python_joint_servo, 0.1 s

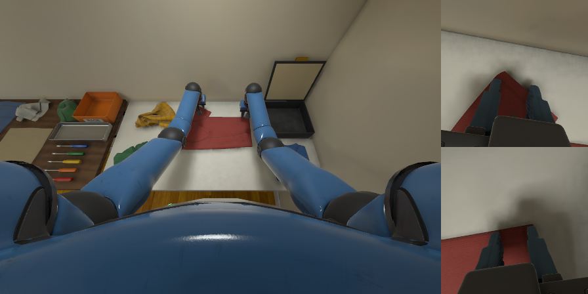R joints -6 39 56 -1 -86 6, 692 -157 35, 16 0 -99, 0 -100 0, 33. L joints -8 45 42 -3 -64 8, 765 135 38, 40 -1 -91, -1 -100 0, 35. Torso joints 637. Base. Head 0 63. Camera 94 0 762, 45 0 -89, 0 -100 0
right.servo_j([-0.102, 0.685, 0.980, -0.017, -1.500, 0.106])
right.gripper.move(0.033)
left.servo_j([-0.132, 0.792, 0.739, -0.053, -1.117, 0.139])
left.gripper.move(0.035)
torso.move(0.637)
base.move(0.000, 0.000, 0.000)
head.move(0.003, 1.098)

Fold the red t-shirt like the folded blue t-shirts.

right.servo_j([-0.102, 0.693, 0.933, -0.018, -1.455, 0.106])
left.servo_j([-0.132, 0.819, 0.651, -0.055, -1.052, 0.143])
left.gripper.move(0.033)
